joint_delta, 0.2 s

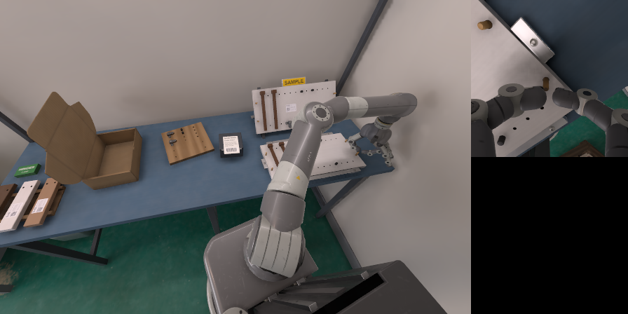R joints 41 76 -75 62 39 99 16, 285 -674 51, -3 -2 -100, -83 -56 4, 6, tips 0 -16 158, 30 125 157, 0 13 160, -30 124 157. Torso joints 735. Base. Head -23 53. Camera 9 127 746, 56 -24 -79, -39 -92 0

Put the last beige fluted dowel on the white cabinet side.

R500500500500500500500494t500504500i500500500m500495500r500500500 B500500500 E501500
